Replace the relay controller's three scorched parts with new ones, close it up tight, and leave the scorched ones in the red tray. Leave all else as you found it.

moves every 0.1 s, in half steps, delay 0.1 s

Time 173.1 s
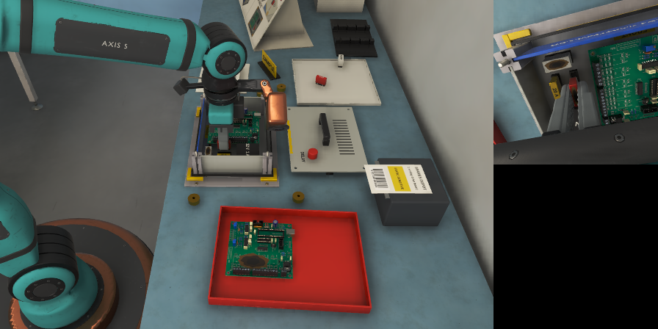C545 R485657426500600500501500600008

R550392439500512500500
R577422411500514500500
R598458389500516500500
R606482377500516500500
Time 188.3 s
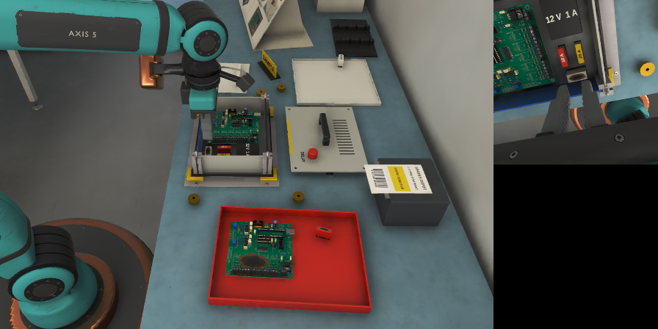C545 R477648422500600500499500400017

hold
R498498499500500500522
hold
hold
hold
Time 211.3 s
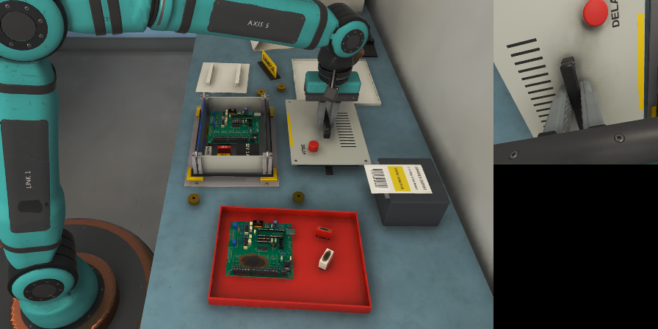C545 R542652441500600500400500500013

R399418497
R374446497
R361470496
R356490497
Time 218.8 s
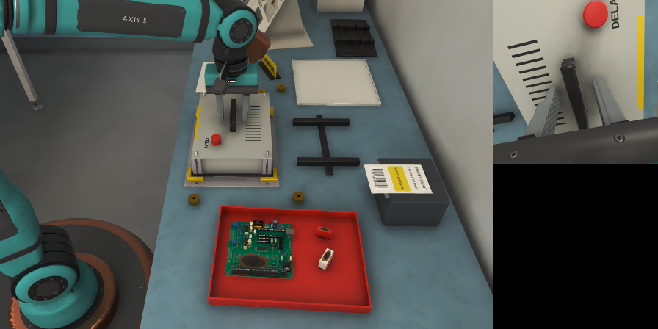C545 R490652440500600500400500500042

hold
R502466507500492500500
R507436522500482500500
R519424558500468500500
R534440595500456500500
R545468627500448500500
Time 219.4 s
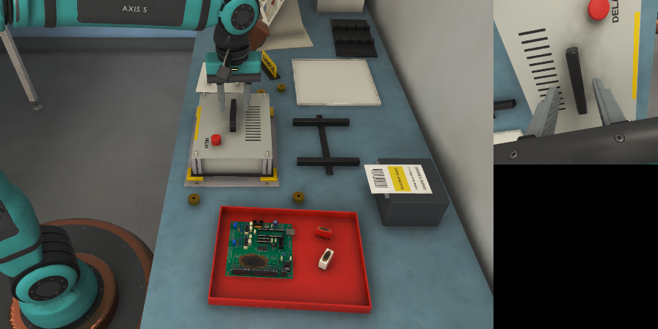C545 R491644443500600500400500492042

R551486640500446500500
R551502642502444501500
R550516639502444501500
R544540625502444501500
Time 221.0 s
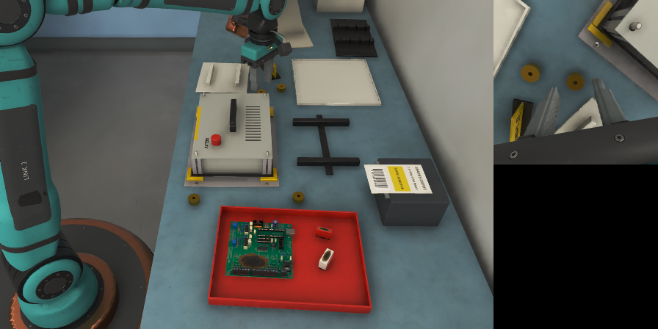C545 R507664486500600500435500424042

R496534499
hold
hold
hold
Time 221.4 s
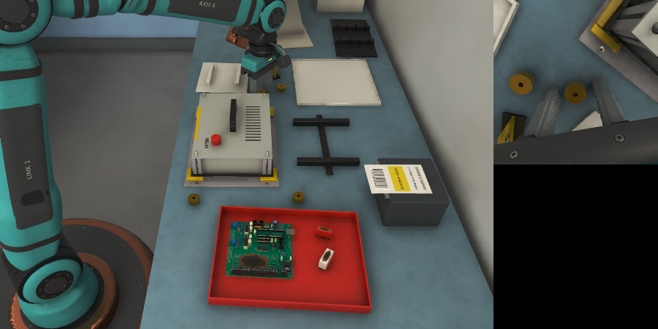C545 R507668486500600500435500424042

R499496497501500498460
R499498497501500498460
R498498499501500498460
R498498499
R500492500500498500500
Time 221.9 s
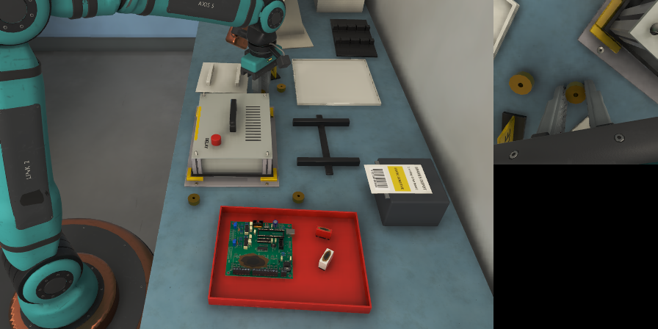C545 R507668486500600500435500424023

R498464499502482501500
R497432497502464501500
R484398490500446500500
R469386480500438500500
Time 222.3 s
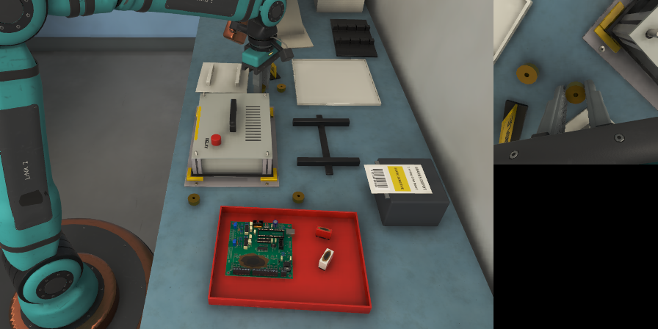C545 R507662486500600501445501417023

R442394466500434500500
R418414451500432500500
R395444438500432500500
R382470432498432499500
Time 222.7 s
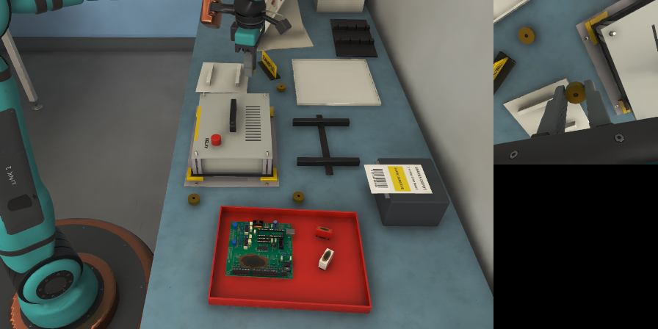C545 R495645479500600501485501401023

R377492428499432502500
R382504432499432502500
R402520441499432502500
R426530456500436500500
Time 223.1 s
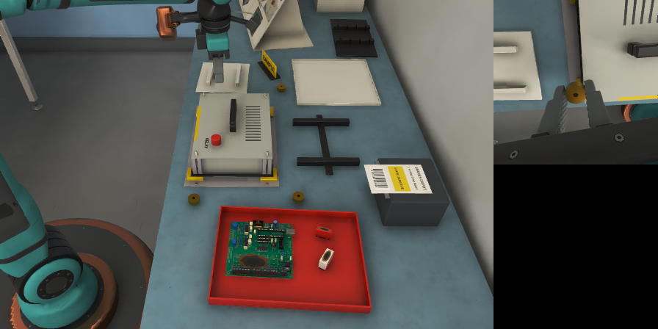C545 R476645468500600501524501403023

R458528474498454499500
hold
hold
hold
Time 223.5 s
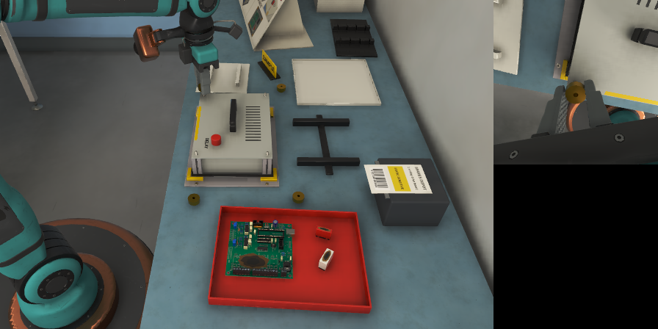C545 R471649465500600500543500410023

hold
R498504499
R498510499
R498516499
R498516499502506501500
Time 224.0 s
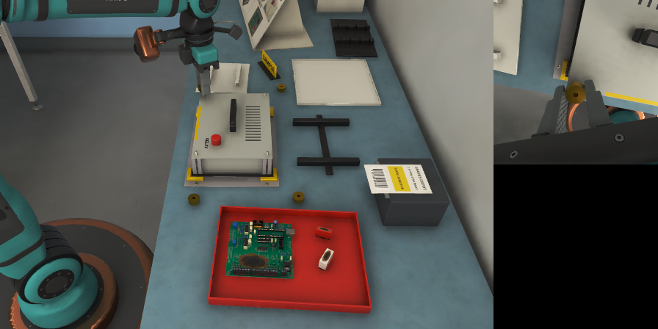C545 R471650465500600500543500410023

R498512499502546501500
R498506499500590500500
R498500499500626500500
R498500499500640500500
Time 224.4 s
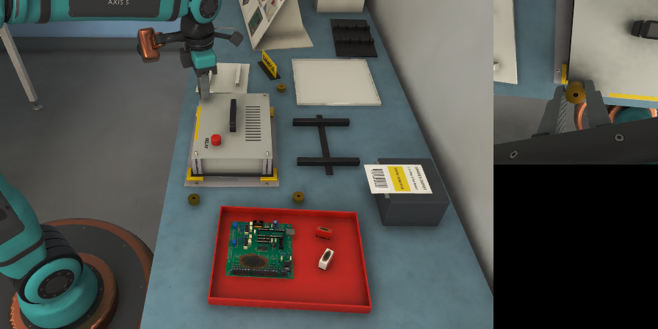C545 R471652465500600500515500401023

R498500499500644500500
R498500499500646500500
R498500499500646500500
R498500499500646500500
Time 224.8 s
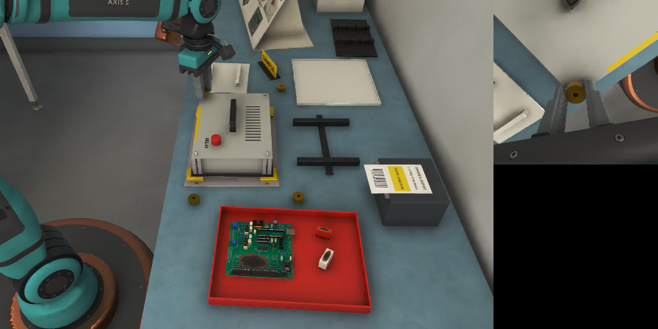C545 R471652465500600500438500422023

R498500499500646500500
R498500499500646500500
R498500499500644500500
R498500499500644500500
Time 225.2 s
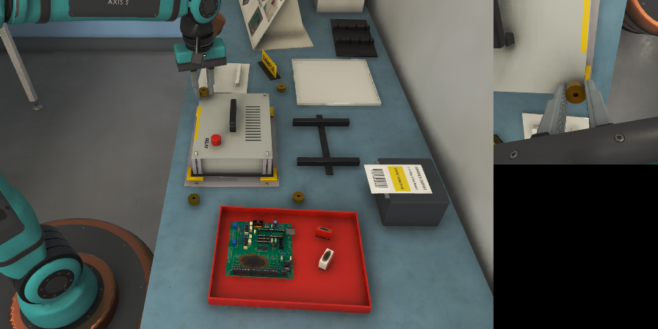C545 R471652465500600500400500494023

R498500499500644500500
R498500499500646500500
R498500499500646500500
R498500499500646500500
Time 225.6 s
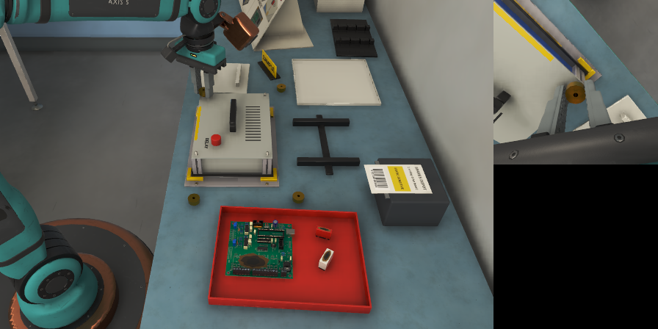C545 R471652465500600500428500569023

R498500499500646500500
R498500499500646500500
R499500497500644500500
R499500497500644500500
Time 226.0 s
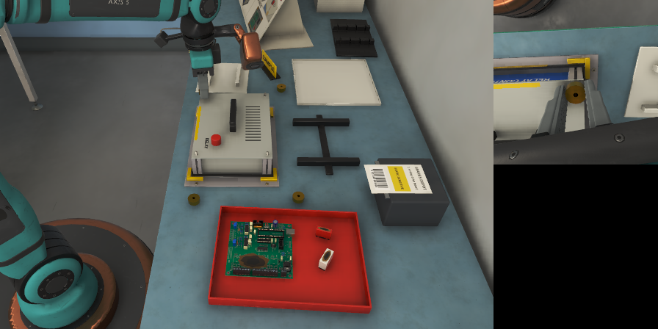C545 R471652465500600500493500600023

R499502497500644500500
R499502497500646500500
R498502499500646500500
R498502499500646500500
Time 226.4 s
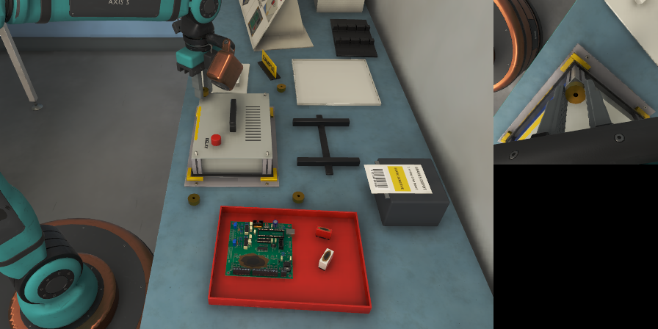C545 R471652465500600500576500565023

R498502499500644500500
R498502499500644500500
R498502499500644500500
R498502499500612500500
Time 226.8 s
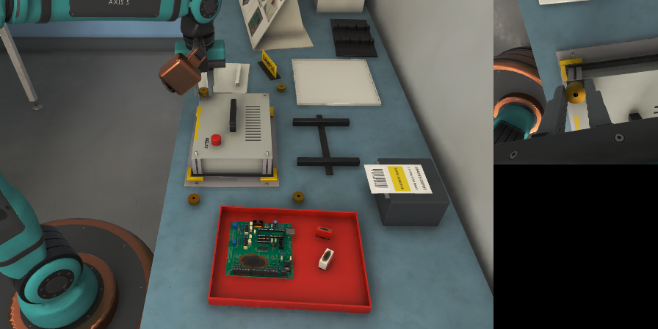C545 R471652465500600500599500488023

R499502497500568500500
hold
hold
hold
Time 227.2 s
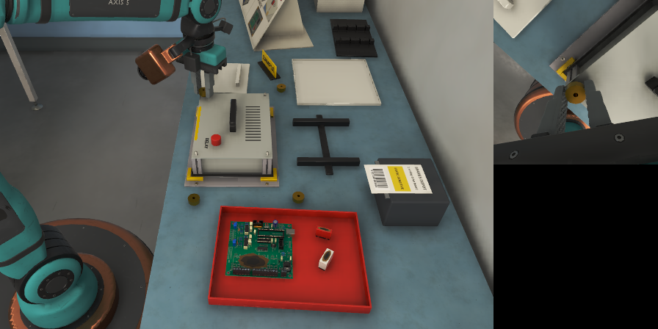C545 R471652465500600500587500450023

R498502499500464500510
R498502499500426500509
R498500499500388500500
R497496497500372500500
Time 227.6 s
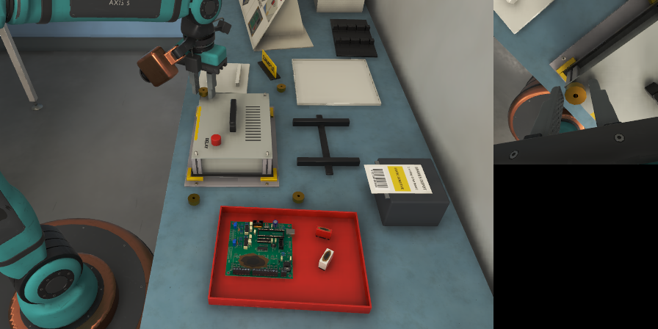C545 R471653465500600500593501464032

R497496497500364500500
R499496497500360500500
R498498499501358498500
R498498499501358498500
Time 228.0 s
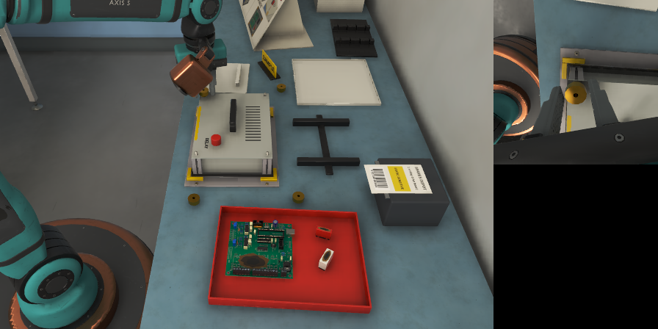C545 R471653465499600500593501538032

R498498499501360498500
R499496497500360500500
R499496497500360500500
R499496497500358500500
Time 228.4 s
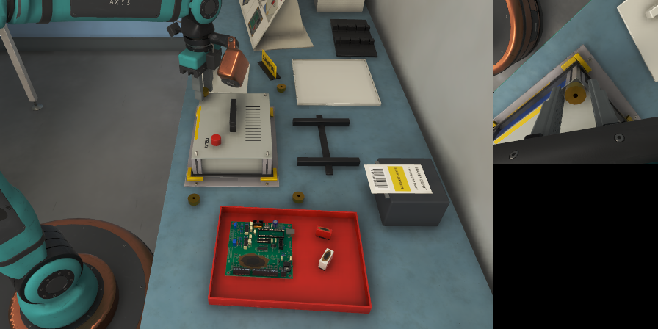C545 R471653465499600499527501596032

R496498499501358498500
R498498499503358499500
R498498499503360499500
R499496497502360501500
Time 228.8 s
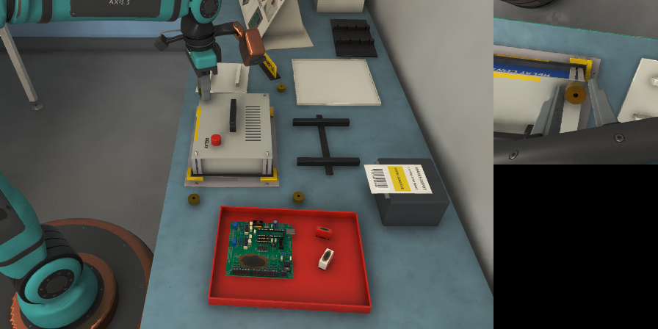C545 R471653465500600499448501585032

R499496497500360500500
R499496497500358500500
R498498499500358500500
R498498499502358501500
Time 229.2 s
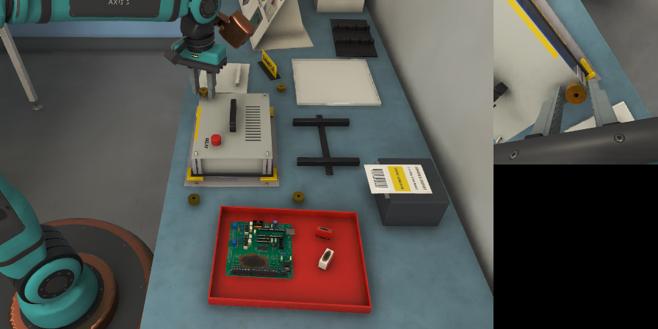C545 R471652465501600499402501521032

R498498499502360501500
R498498499502360501500
R498498499500360500500
R496498499500360500500
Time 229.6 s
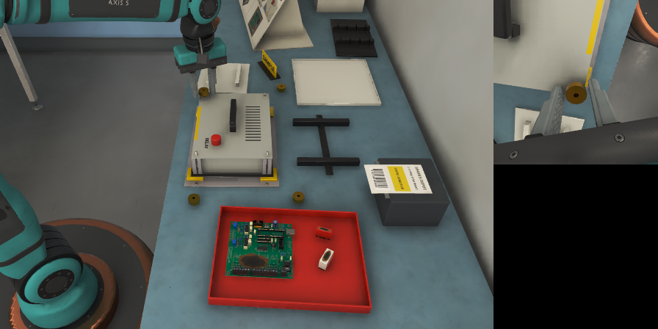C545 R471652465500600500417501444032

R497496497500360500500
R499496497500358500500
R499496497500358500500
R498498499500358500500
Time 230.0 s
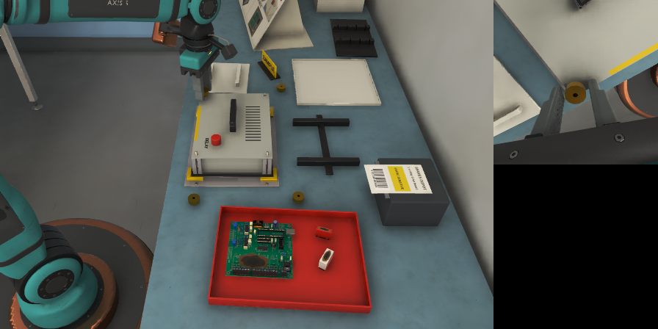C545 R471652465500600501484501401032

R498498499500388500500
R498498499500432500500
R498498499498472499500
hold
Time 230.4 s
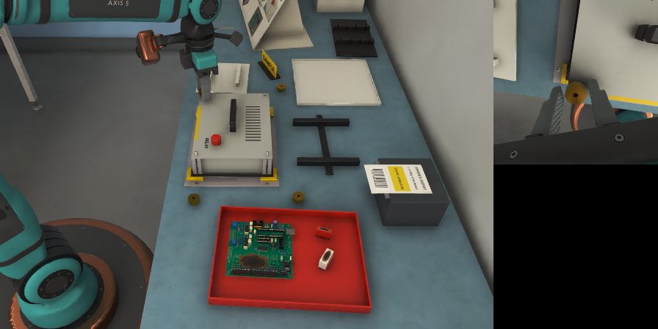C545 R471652465500600501542501409032

hold
hold
R499496497500536500468
R499496497500574500500
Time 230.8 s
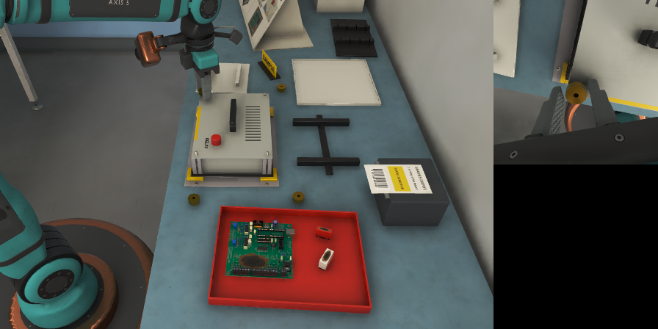C545 R471652465500600500543500410032

R499496497500612500500
R499498497500628500500
R499498497500636500500
R498498499500640500500
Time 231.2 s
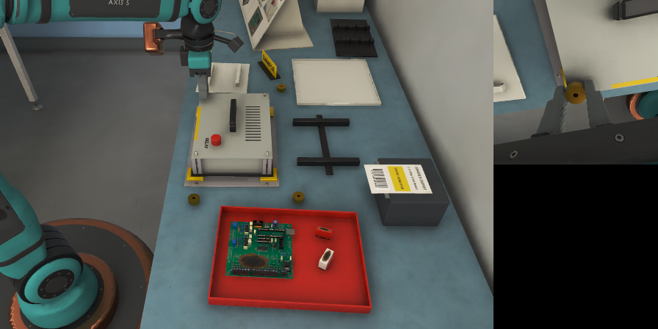C545 R471652465500600500484500401023

R498498499500642500500
R498498499500642500500
R499498497500642500500
R499498497500640500500
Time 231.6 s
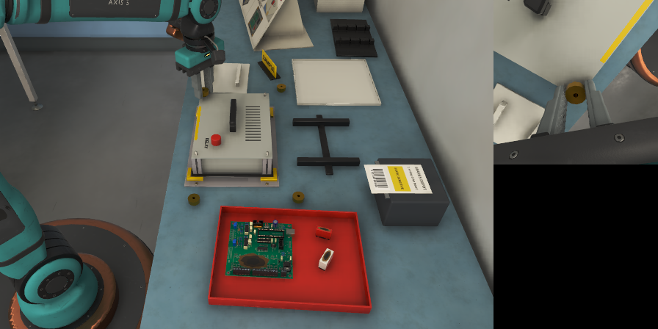C545 R471652465500600500418500443023

R499498497500640500500
R499498497500640500500
R499498497500642500500
R499498497500642500500
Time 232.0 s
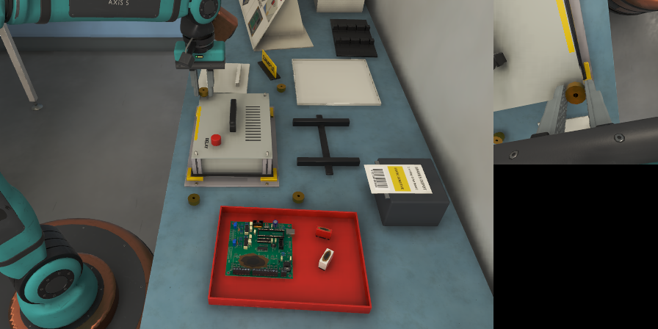C545 R471652465500600500402500520023

R499498497500642500500
R499498497500640500500
R499498497500640500500
R499498497500640500500
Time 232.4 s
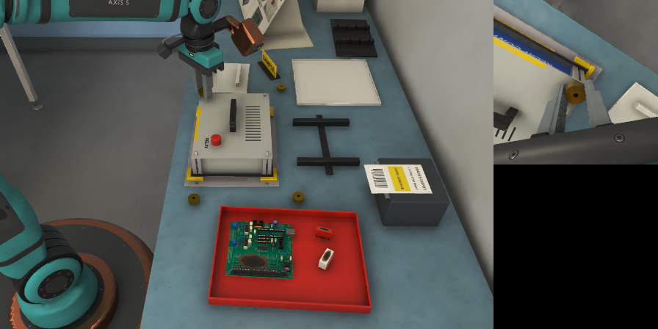C545 R471652465500600500448500585023

R499498497500642500500
R499498497500642500500
R499498497500642500500
R499498497500642500500
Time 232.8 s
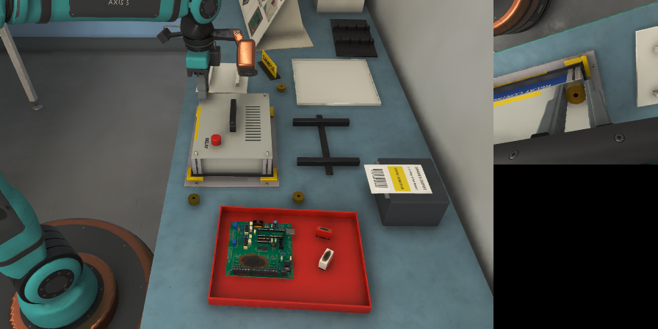C545 R471653465500600500516500599023

R499498497500640500500
R499498497500640500500
R499498497500640500500
R499498497500642500500
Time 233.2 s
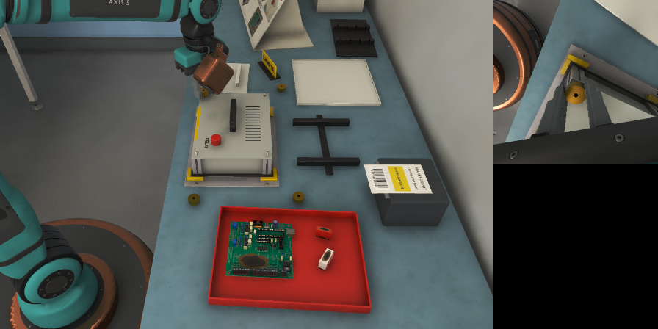C545 R471653465500600500583500556023

R499498497500642500500
R499498497500642500500
R499498497500612500500
R499498497500568500500
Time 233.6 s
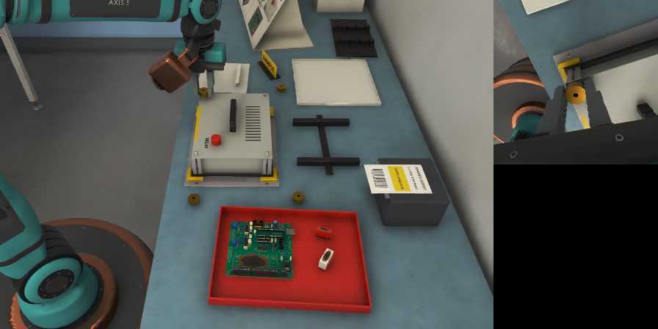C545 R471653465500600500595500469023

R499498497500528500500
hold
hold
hold
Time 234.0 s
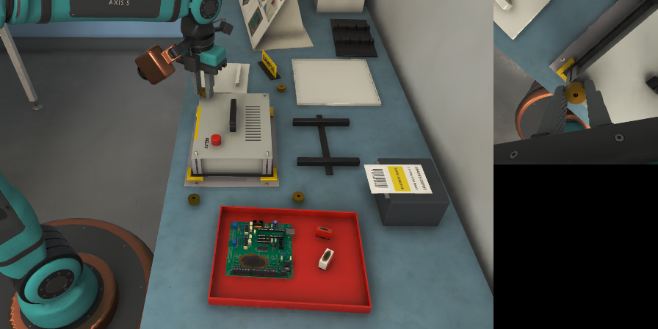C545 R471653465500600500587500450023

R499498497500464500510
R499498497500426500509
R499498497500388500500
R496498499500370500500
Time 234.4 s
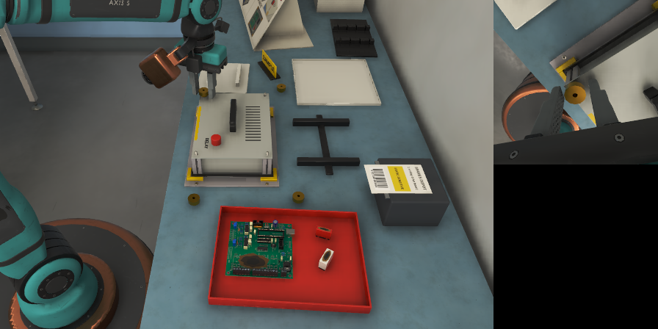C545 R472653465500600500596500471032

R496498499500362500500
R496498499500360500500
R498498499500360500500
R498498499501360498500
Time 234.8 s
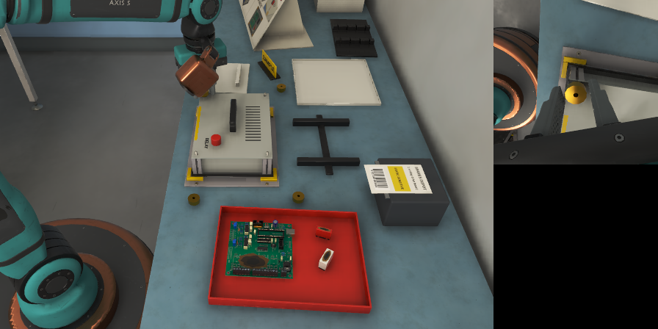C545 R471653465499600500583501556032

R499498497501358498500
R499496497501358498500
R499496497500358500500
R498496499500360500500
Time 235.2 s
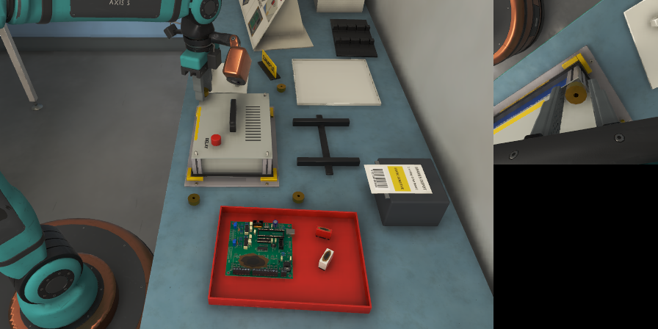C545 R471653465500600499526501597032

R498498499500360500500
R498498499503360499500
R499498497503360499500
R499498497502360501500
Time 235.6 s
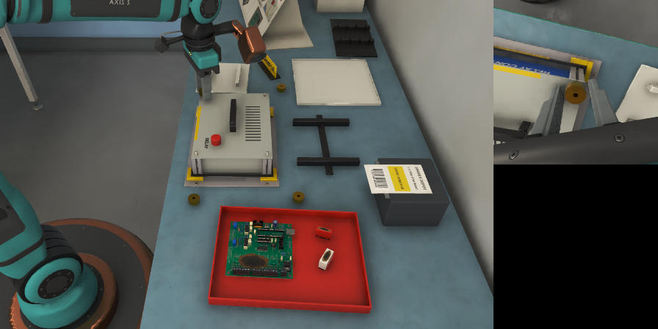C545 R471653465500600500440501580032

R499498497500358500500
R498498499500358500500
R498496499500358500500
R496496499502360501500
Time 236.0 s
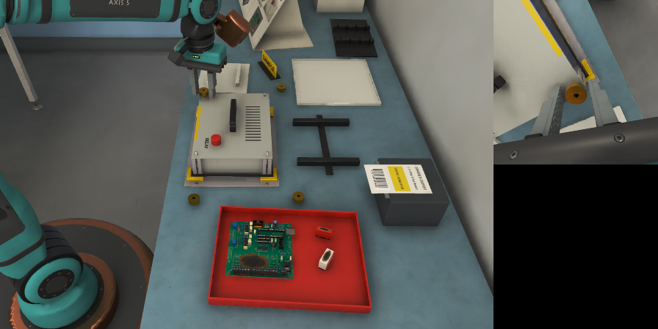C545 R471653465501600499401501511032

R498498499502360501500
R498498499502360501500
R499498497500358500500
R499498497500358500500
